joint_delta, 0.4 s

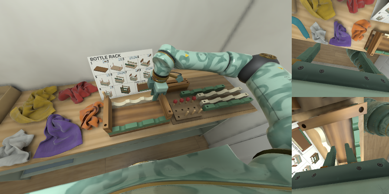R joints 84 38 -85 113 -128 102 132, 417 -115 198, 1 14 -99, -100 -1 -1, 26. L joints 133 65 -110 83 155 -136 69, 450 457 419, 0 0 -100, 0 -100 0, 110. Torso joints 386. Base. Camera 123 -14 595, 59 -12 -80, -20 -98 0

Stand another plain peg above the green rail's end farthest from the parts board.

R487665475593488497436500 L500500500501500500501500 B500500500
